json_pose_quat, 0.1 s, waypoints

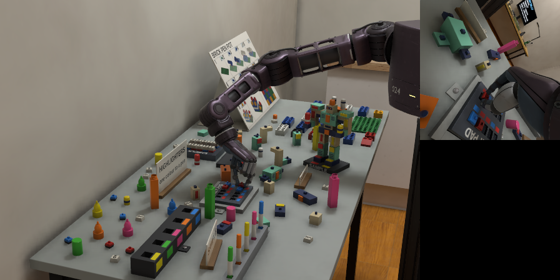R 516 -146 814, 20 20 -96, -71 70 0, 4, tips 13 27 104, 13 50 105, 6 38 55, -9 35 48, -18 34 44. Base. Camera 1263 1247 1519, -40 -85 -35, -91 42 1
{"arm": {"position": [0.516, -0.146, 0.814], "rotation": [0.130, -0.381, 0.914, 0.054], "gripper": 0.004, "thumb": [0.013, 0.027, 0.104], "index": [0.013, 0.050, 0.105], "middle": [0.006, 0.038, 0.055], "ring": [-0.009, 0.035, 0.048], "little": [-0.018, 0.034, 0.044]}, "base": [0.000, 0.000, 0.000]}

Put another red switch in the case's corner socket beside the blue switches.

{"arm": {"rotation": [0.130, -0.388, 0.911, 0.055], "gripper": 0.005, "thumb": [0.013, 0.026, 0.104], "middle": [0.005, 0.038, 0.054], "ring": [-0.008, 0.035, 0.049]}}
